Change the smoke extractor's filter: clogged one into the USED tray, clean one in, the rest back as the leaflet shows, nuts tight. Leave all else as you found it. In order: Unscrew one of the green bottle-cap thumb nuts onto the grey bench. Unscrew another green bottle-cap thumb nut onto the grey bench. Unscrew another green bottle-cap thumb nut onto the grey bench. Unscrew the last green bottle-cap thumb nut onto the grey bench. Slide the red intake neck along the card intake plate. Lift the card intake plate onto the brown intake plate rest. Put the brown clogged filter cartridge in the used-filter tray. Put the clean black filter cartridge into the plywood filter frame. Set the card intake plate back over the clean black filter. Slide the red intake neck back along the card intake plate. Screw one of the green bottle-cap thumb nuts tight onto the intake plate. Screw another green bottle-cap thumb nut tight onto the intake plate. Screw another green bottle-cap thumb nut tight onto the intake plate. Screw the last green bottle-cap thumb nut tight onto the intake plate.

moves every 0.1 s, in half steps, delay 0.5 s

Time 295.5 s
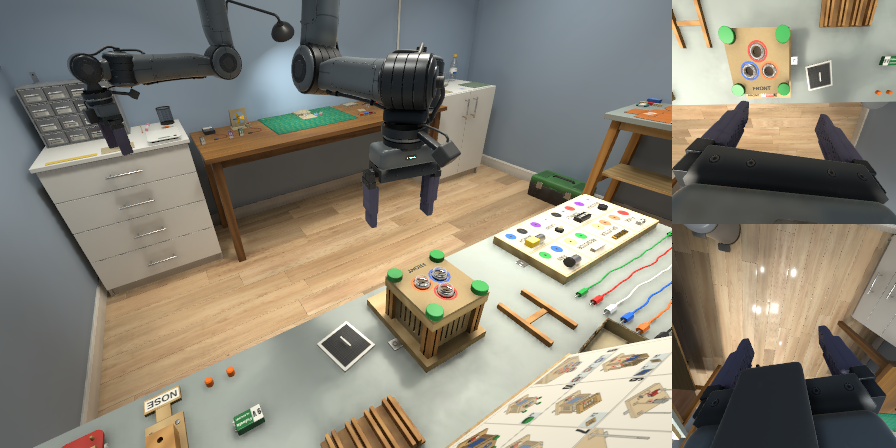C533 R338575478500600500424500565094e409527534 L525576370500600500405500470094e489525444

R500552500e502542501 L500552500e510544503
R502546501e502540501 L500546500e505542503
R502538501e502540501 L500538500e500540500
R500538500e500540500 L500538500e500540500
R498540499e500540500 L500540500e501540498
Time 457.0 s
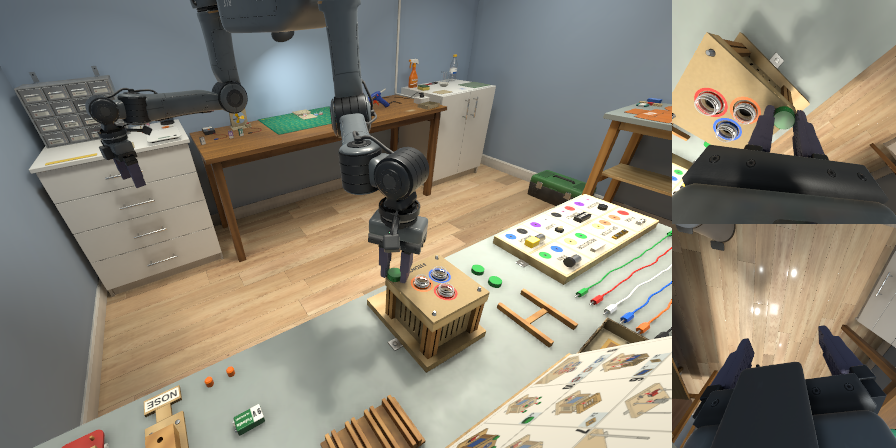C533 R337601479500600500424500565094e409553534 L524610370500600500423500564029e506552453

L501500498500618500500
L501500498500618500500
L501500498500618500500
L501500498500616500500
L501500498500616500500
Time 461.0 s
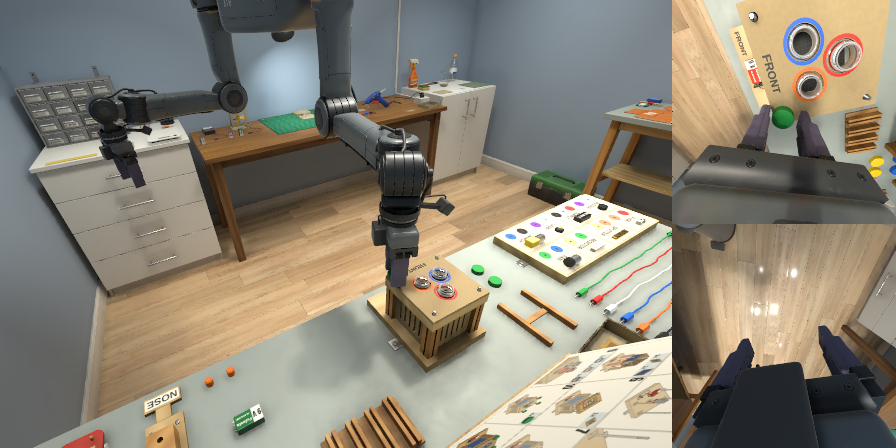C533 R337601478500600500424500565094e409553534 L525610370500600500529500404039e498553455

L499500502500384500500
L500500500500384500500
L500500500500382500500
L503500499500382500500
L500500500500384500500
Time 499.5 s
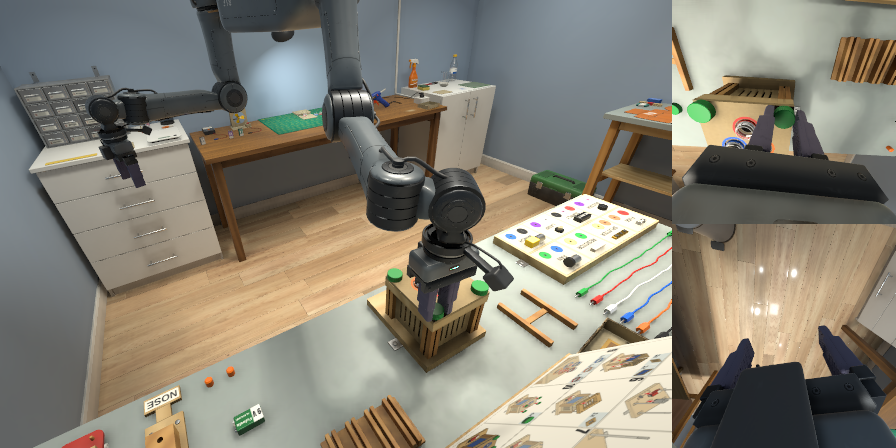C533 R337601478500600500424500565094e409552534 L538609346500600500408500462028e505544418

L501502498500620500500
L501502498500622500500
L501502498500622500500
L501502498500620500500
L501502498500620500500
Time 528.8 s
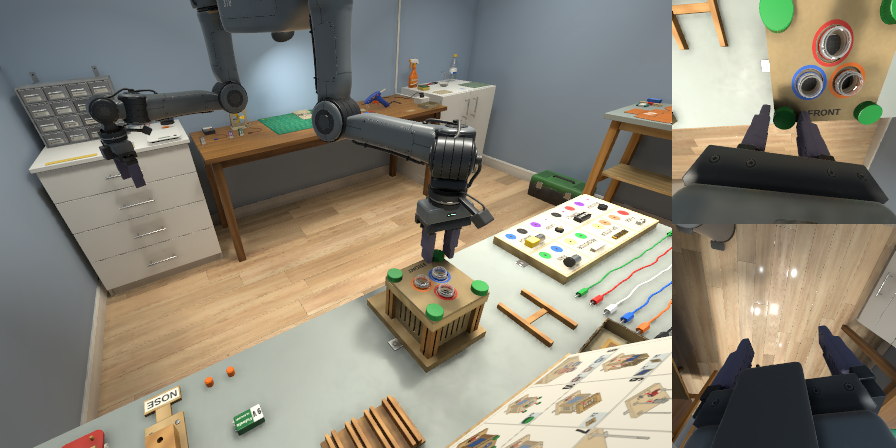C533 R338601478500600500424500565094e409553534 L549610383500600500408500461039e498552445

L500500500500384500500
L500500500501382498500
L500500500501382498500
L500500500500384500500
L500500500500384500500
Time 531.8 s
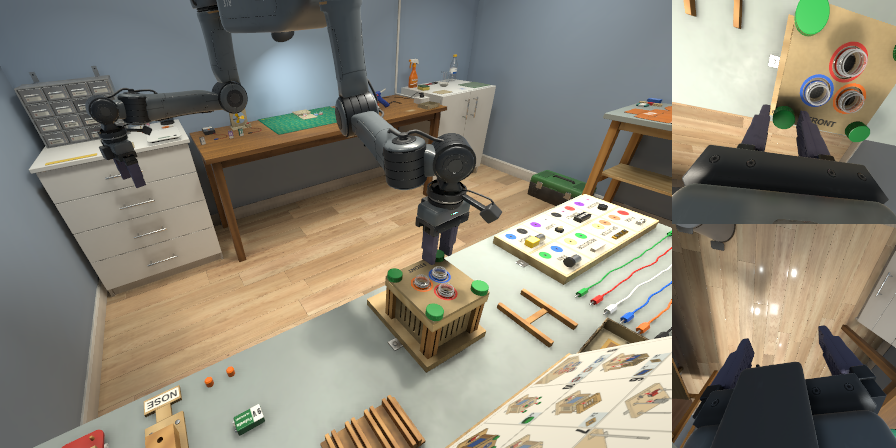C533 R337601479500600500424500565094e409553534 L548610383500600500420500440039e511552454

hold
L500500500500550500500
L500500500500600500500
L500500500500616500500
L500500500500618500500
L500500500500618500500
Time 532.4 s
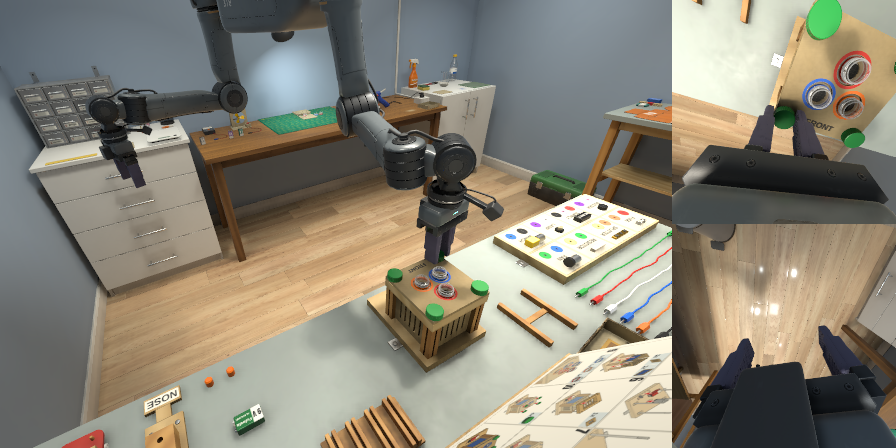C533 R338601479500600500424500565094e409553534 L549610383500600500421500439029e511552454

L500500500500616500500
L500500500500616500500
L500500500500618500500
L500500500500618500500
L500500500500618500500
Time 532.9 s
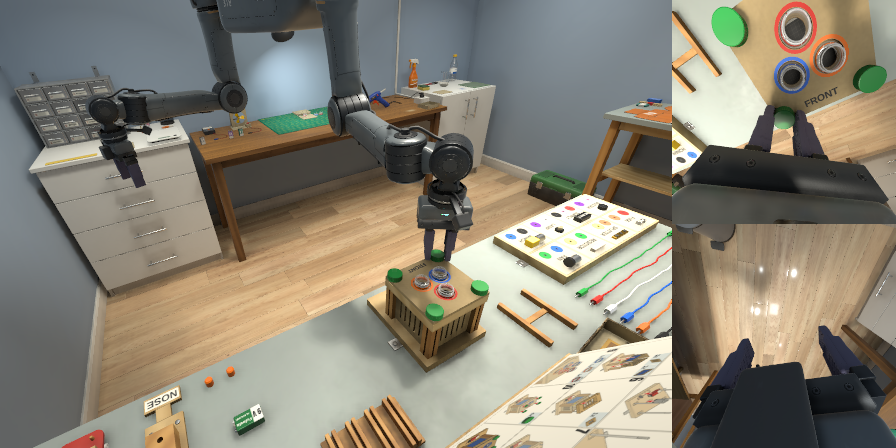C533 R337601479500600500424500565094e409553534 L548610383500600500407500537029e505553457

L500500500501618498500
L500500500501618498500
L500500500500616500500
L500500500500616500500
L500500500500618500500
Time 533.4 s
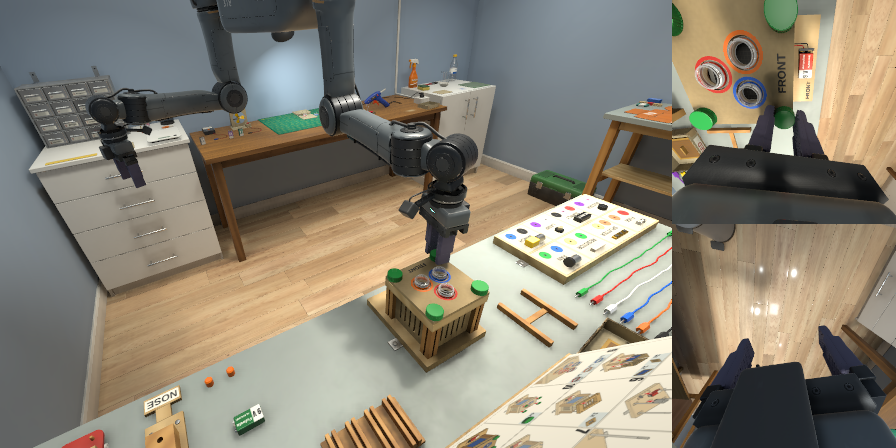C533 R337601479500600500424500565094e409553534 L548610383500600500493500600029e501553459

L500500500500618500500
L500500500500618500500
L500500500500618500500
L500500500500616500500e500500478
L500500500500616500500
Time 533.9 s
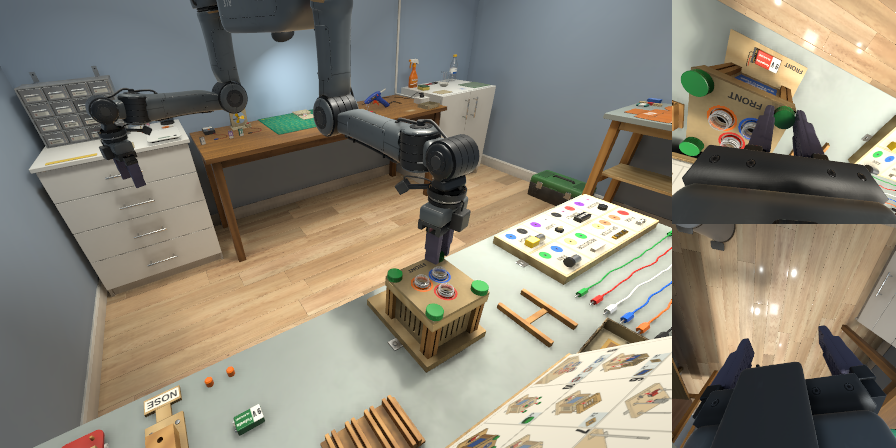C533 R338601479500600500424500565094e409553534 L548610383500600500586500550029e498553458

L500500500500618500500
L500500500498618499500
L500500500498616499500
L500500500498618499500
L500500500498618499500
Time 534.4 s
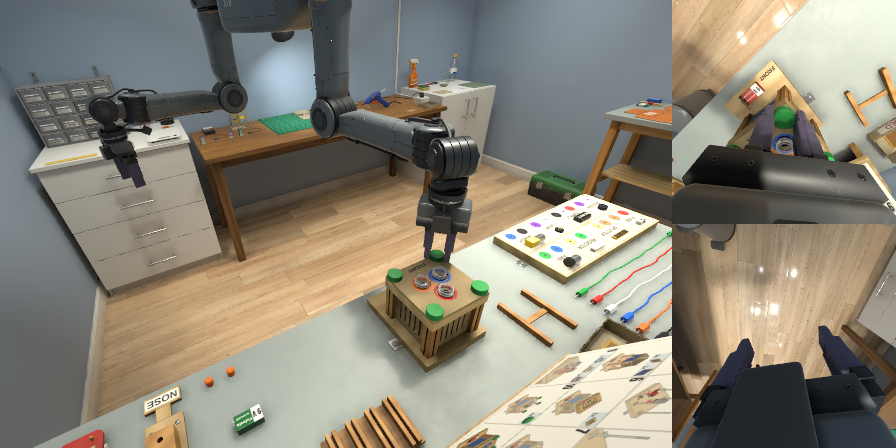C533 R338601479500600500424500565094e409553534 L549610383500600500583500445029e497552453

L500500500498618499500e505498489
L500500500498616499500e501500503
L500500500500616500500e500500504
L500500500500618500500e499500502
L500500500500610500510e498500499
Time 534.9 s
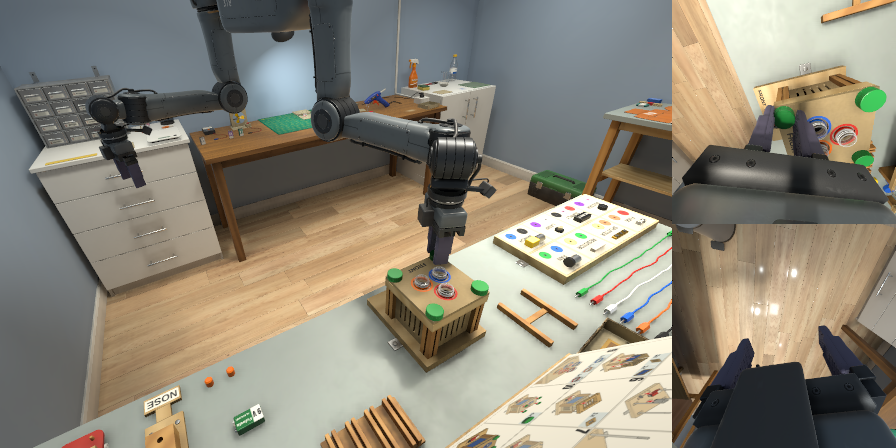C533 R338601478500600500424500565094e409553534 L549610383500600500486500401029e498552446

L500500500500568500500
hold
hold
L500500500500500500500
hold
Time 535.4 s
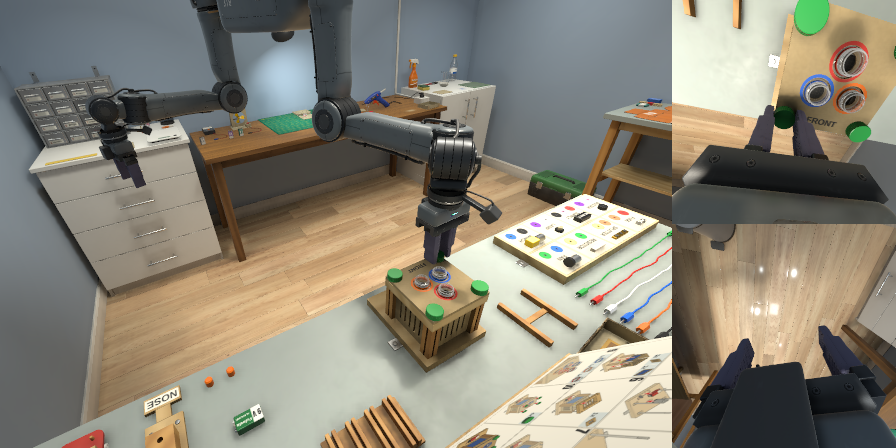C533 R337601478500600500424500565094e409553534 L549610383500600500406500466029e499552446

L500500500500492500500
L500500500499450502500
L500500500500406500500
L499500502500386500500
L499500502500382500500
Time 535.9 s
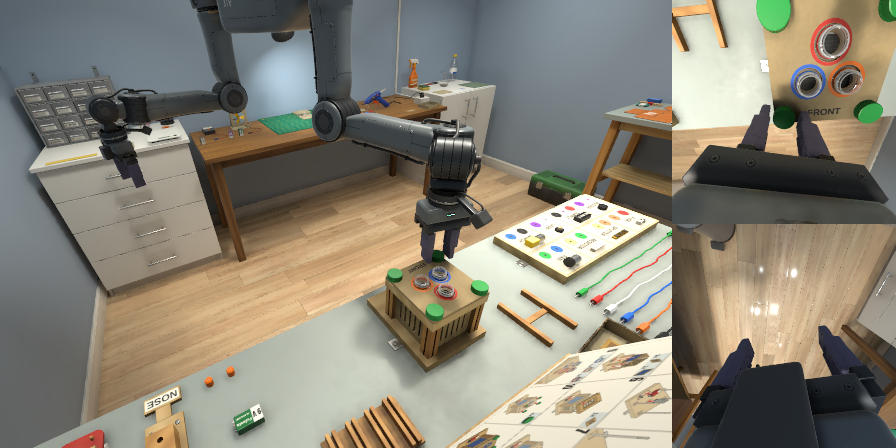C533 R337601479500600500424500565094e409553534 L549610383500600500403500476039e499552446

L500500500500384500500
L500500500500384500500
L500500500500382500500
L500500500501382498500
L500500500501384498500
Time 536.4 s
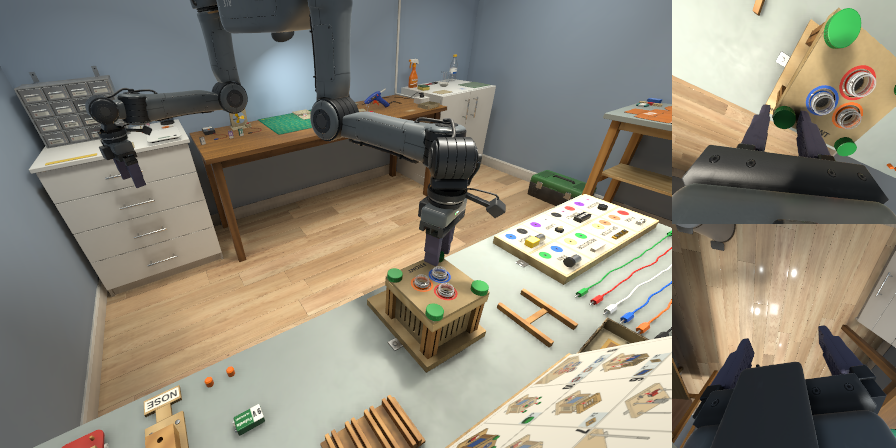C533 R337601479500600500424500565094e409553534 L549610383500600500451500413039e497553451

L500500500500384500500
L500500500500382500500
L501500498500382500500
L500500500500384500500
L500500500500384500500
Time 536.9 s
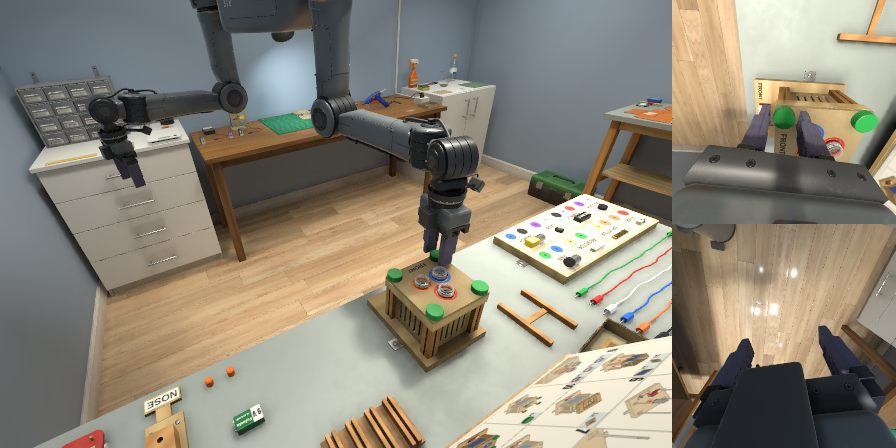C533 R338601479500600500424500565094e409553534 L548610383500600500557500418039e497553456

L500500500500382500500
L501500498500382500500
L500500500500384500500
L500500500500384500500
L500500500500382500500
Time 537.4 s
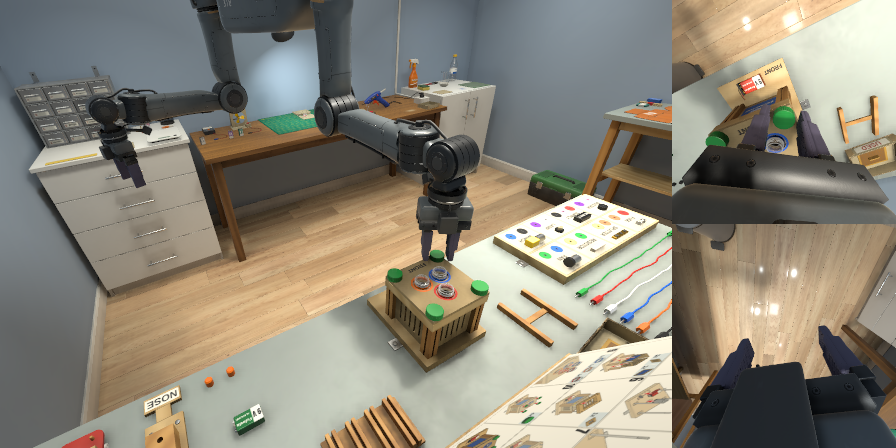C533 R337601479500600500424500565094e409553534 L548610383500600500599500515039e499553459

L500500500500382500500
L500500500502384501500
L500500500502384501500
L502498501500382500500
L500500500500382500500
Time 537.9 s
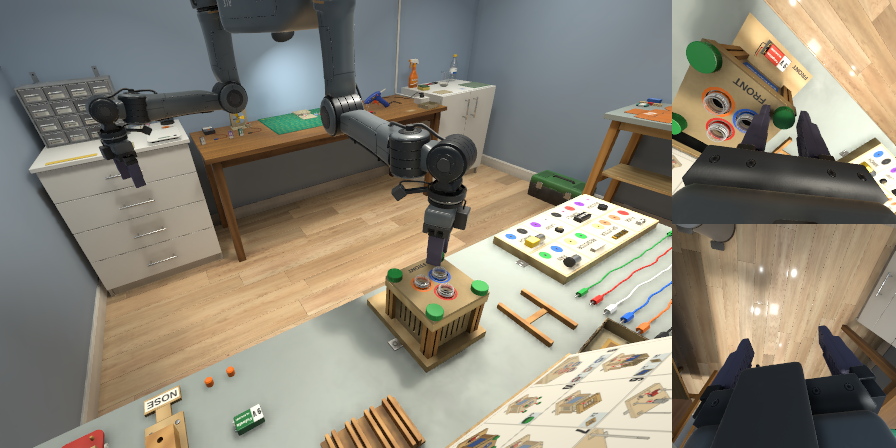C533 R337601479500600500424500565094e409553534 L548610383500600499530501596039e503553458

L500500500500384500500
L500500500500384500500e513498491
L500500500500382500500e501498498
L499502502500382500500e497500501
L500500500500384500500e499500502
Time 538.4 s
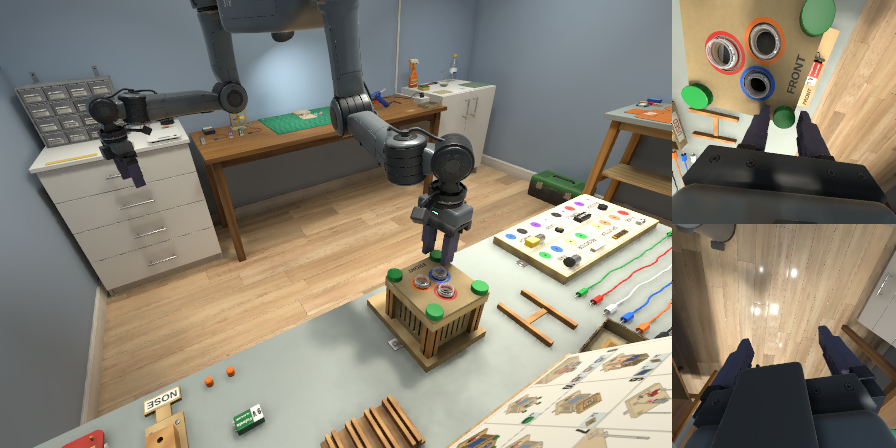C533 R337601479500600500424500565094e409553534 L548610383500600500427500568039e509552455

L500500500500392500480e502500501
L500500500500432500500
L500500500
hold
L500500500500500500500
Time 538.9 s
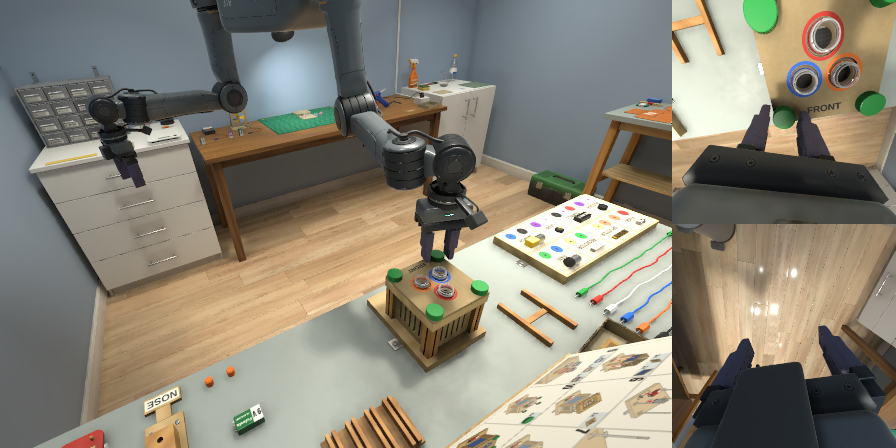C533 R337601479500600500424500565094e409553534 L548610383500600500406500465039e510552454

L500500500
hold
hold
L500500500500550500500
L500500500500600500500
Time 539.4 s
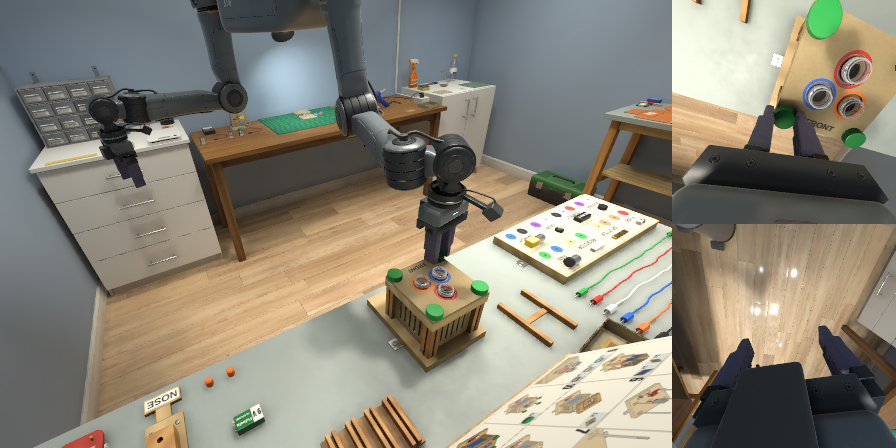C533 R338601479500600500424500565094e409553534 L548610383500600500421500439029e511552454

L500500500500616500500
L500500500500618500500
L500500500500618500500
L500500500500618500500
L500500500500618500500
L500500500500616500500
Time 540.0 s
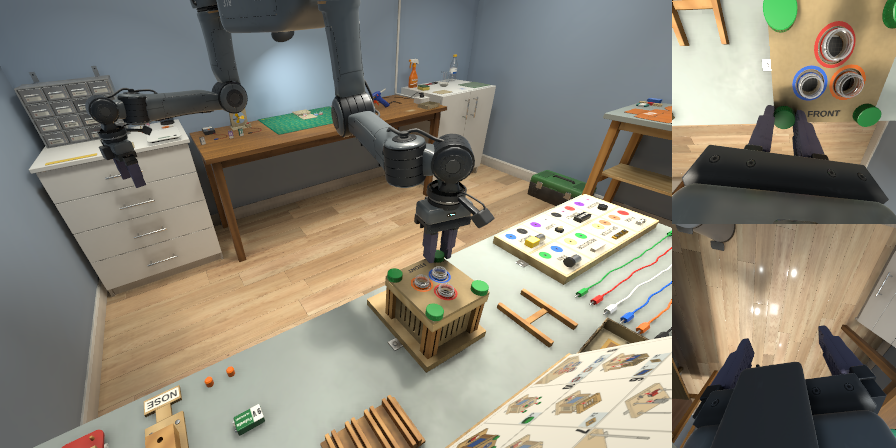C533 R337601479500600500424500565094e409553534 L549610383500600500400500493029e507552456

L500500500500616500500
L500500500500618500500
L500500500500618500500
L500500500501618498500
L500500500501618498500
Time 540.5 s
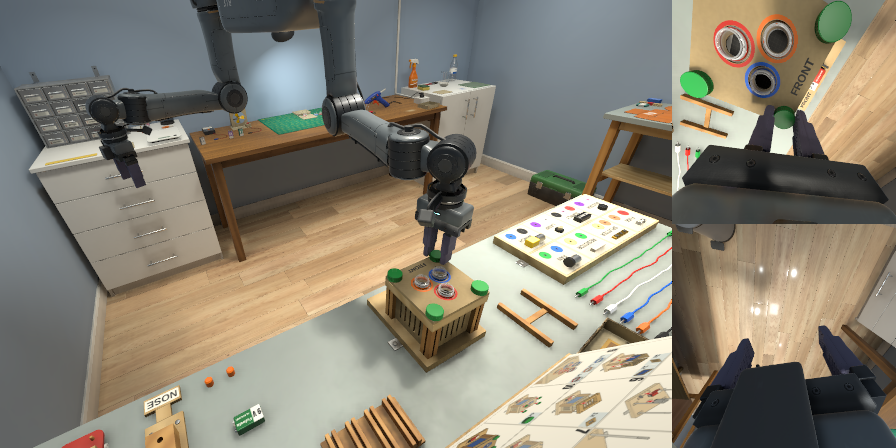C533 R337601479500600500424500565094e409553534 L549610383500600500450500587029e502553459

L500500500500616500500
L500500500500616500500
L500500500500618500500
L500500500500618500500
L500500500500618500500
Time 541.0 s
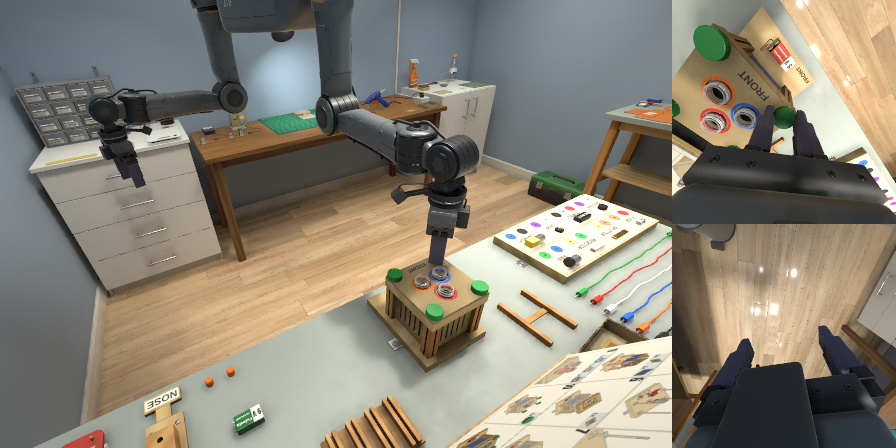C533 R338601479500600500424500565094e409553534 L549610383500600500556500583029e499552459

L500500500500618500500
L500500500500616500500e503500475
L500500500500616500500
L500500500500618500500
L500500500498618499500
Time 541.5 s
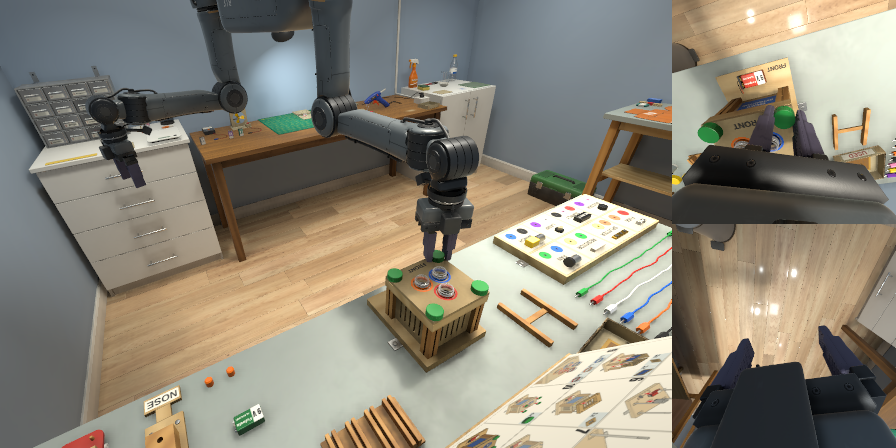C533 R338601479500600500424500565094e409553534 L549610383500600500599500486029e497553455

L500500500498616499500
L500500500498616499500
L500500500498618499500e503500495
L500500500498618499500e500500504
L500500500500618500500e499500502
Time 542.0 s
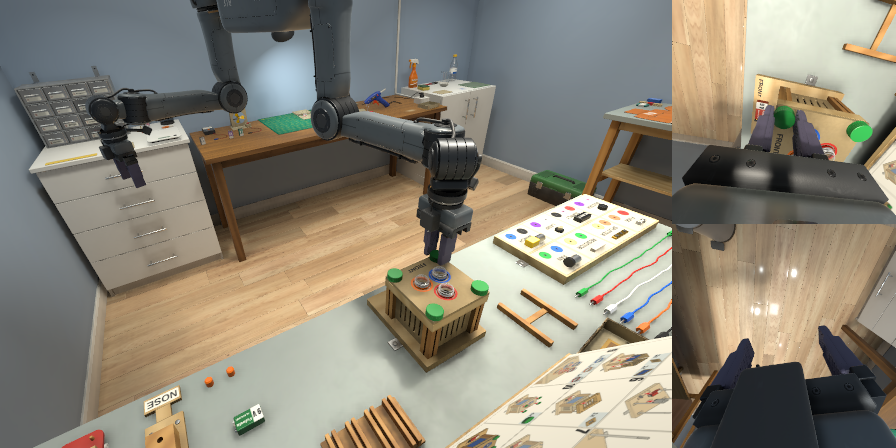C533 R338601478500600500424500565094e409553534 L548610383500600500530500405029e498552449

L500500500500620500500e501500498
L500500500500614500510e502500496
L500500500500572500500
L500500500500528500500
hold
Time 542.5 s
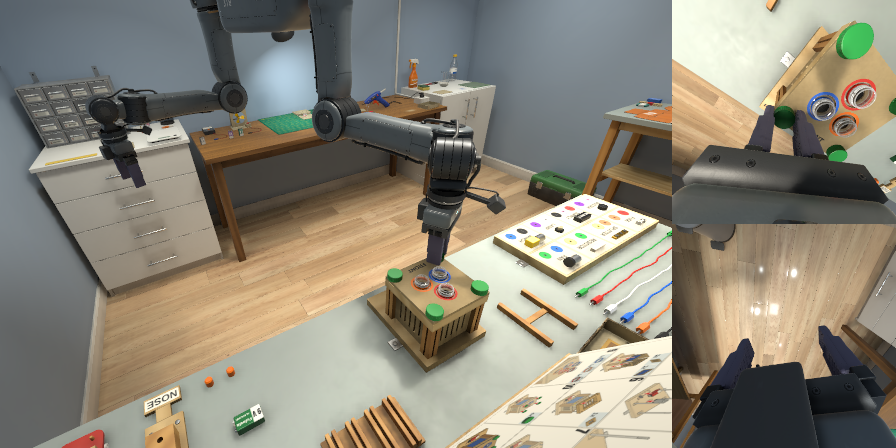C533 R337601479500600500424500565094e409553534 L549610383500600500429500429029e499552446

hold
hold
L500486500
L502472501500492500500
L504460502500456500500
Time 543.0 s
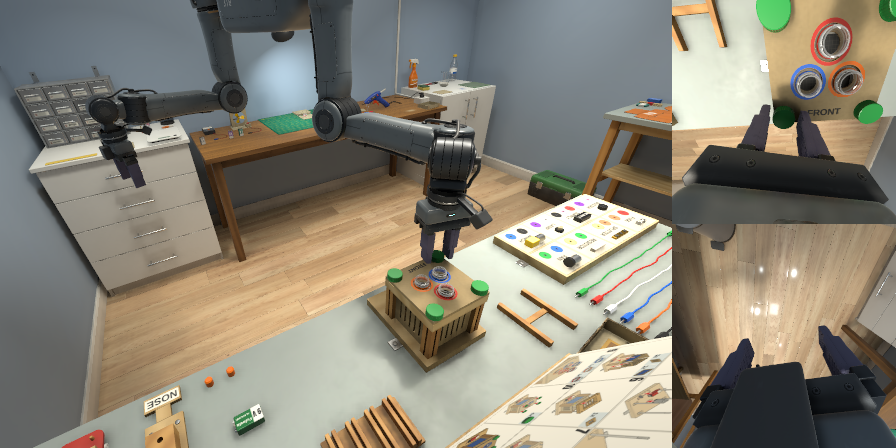C533 R337601479500600500424500565094e409553534 L548610383500600500403500476039e499552446

L509454509500418500521
L518460518500402500500
L530468526500400500500
L538480532500398500500
L541490535500398500500
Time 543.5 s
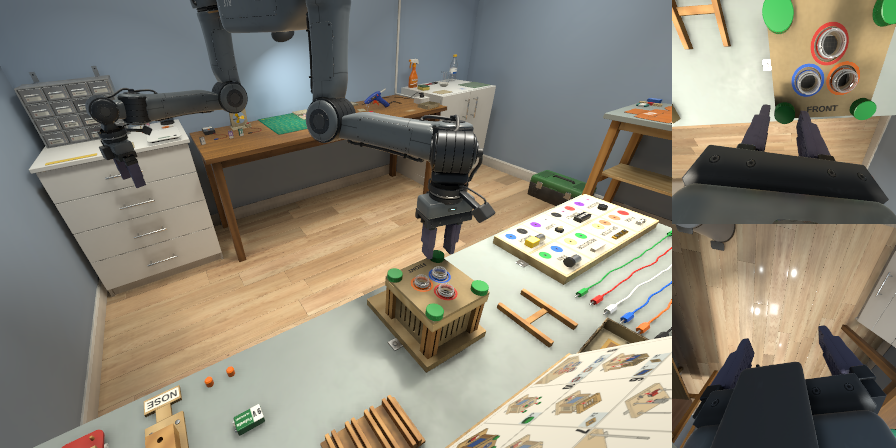C533 R337601478500600500424500565094e409553534 L549605383500600500407500463039e493551441

L542496538502400501500
L540498537502400501500
L539500534501400498500
L537500534501406498500
L524500520500442500500
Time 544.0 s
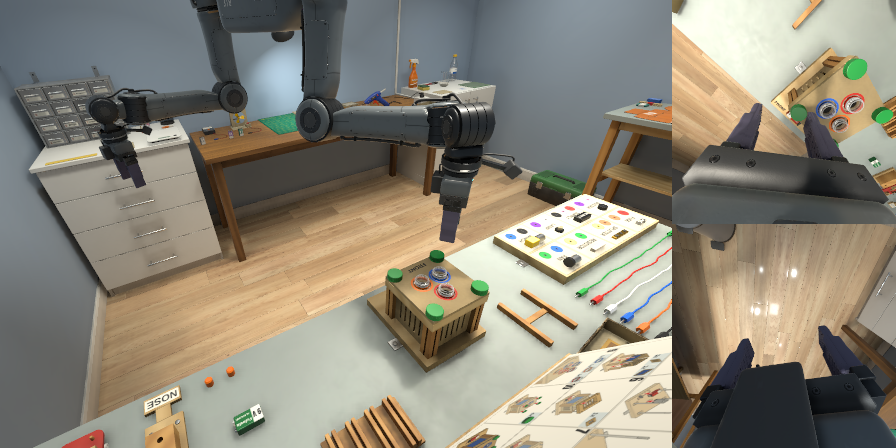C533 R337601478500600500424500565094e409553534 L557597391500600499477499403060e490551443

L509500504500480500500
hold
hold
hold
hold
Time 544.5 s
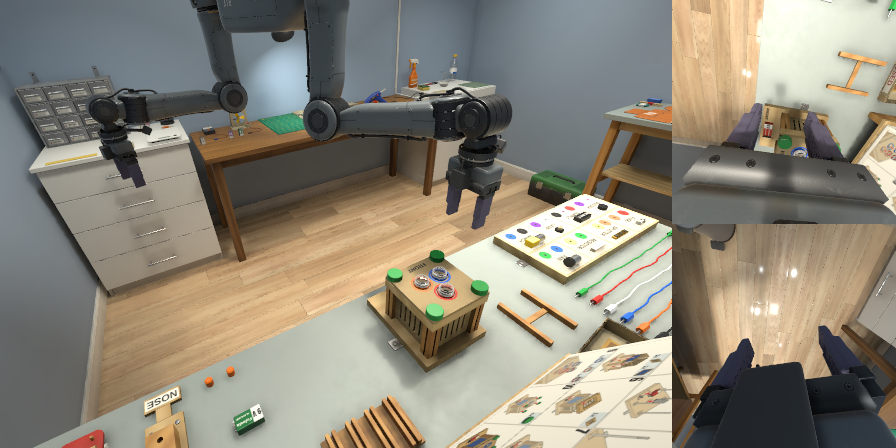C533 R338601479500600500424500565094e409553534 L567597399500600500556500417060e494552447

hold
hold
hold
hold
hold
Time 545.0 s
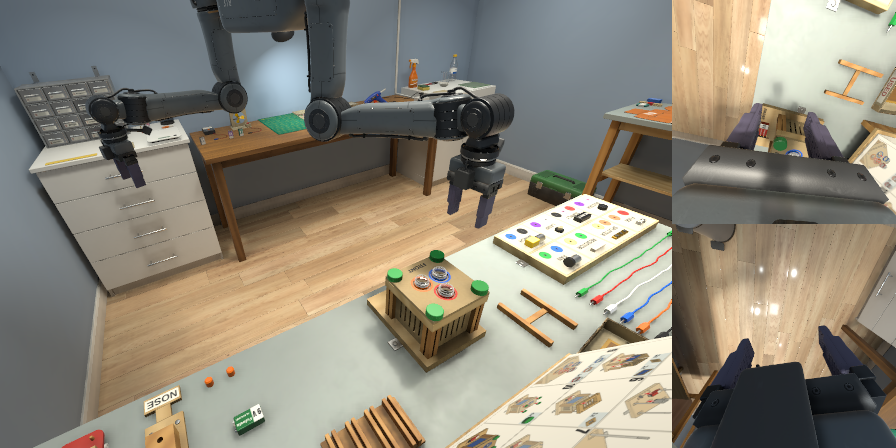C533 R337601478500600500424500565094e409553534 L567597399500600500557500418060e494552447

hold
hold
hold
hold
hold
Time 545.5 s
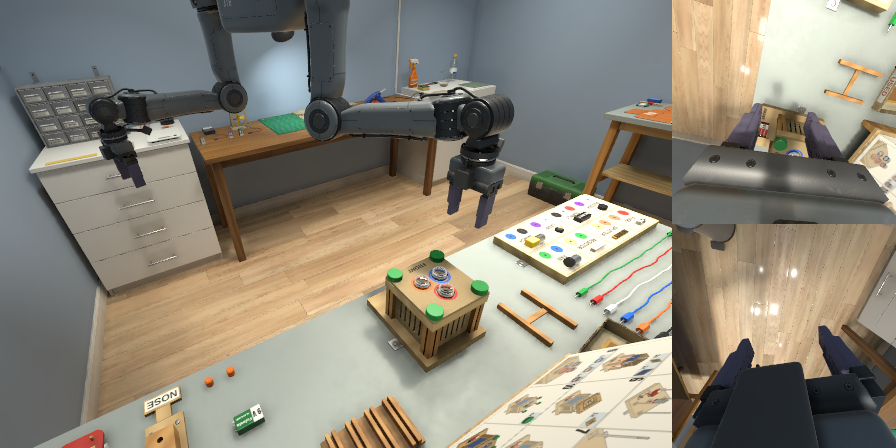C533 R337601479500600500424500565094e409553534 L567597399500600500557500418060e494552447

done
